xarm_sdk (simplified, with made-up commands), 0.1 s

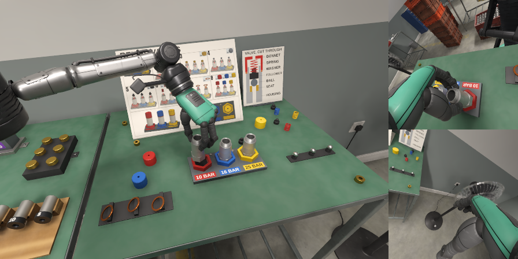R 327 -499 357, 0 1 -100, 100 1 0, 96, tips 15 -12 123, 21 106 124, 4 106 125, -13 107 122, -28 104 102. L 503 144 100, 0 1 -100, 39 92 1, 27, tips 15 -24 124, 24 -66 125, 7 -66 126, -10 -43 56, -22 -42 51. Base. Head 18 30. Camera 153 27 433, 74 26 -62, 30 -95 -5
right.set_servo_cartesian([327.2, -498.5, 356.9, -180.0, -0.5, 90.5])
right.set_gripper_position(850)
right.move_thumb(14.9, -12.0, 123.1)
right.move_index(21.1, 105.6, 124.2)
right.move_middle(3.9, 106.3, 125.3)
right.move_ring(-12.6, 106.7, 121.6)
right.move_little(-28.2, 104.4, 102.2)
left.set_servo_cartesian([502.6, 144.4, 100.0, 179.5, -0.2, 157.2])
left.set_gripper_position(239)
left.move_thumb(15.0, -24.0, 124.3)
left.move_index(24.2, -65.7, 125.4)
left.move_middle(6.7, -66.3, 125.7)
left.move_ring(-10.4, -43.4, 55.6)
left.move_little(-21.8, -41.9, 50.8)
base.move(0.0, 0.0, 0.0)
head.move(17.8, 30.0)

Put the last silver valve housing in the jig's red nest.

right.set_servo_cartesian([327.2, -498.4, 357.1, -180.0, -0.5, 90.5])
left.set_servo_cartesian([503.4, 136.0, 97.7, 179.6, -0.1, 156.2])
left.set_gripper_position(107)
left.move_thumb(16.2, -44.8, 118.3)
left.move_index(22.8, -56.1, 122.6)
left.move_middle(6.4, -56.3, 121.8)
left.move_ring(-10.7, -43.7, 55.3)
left.move_little(-21.0, -41.6, 51.1)
base.move(-0.1, -0.2, 0.0)
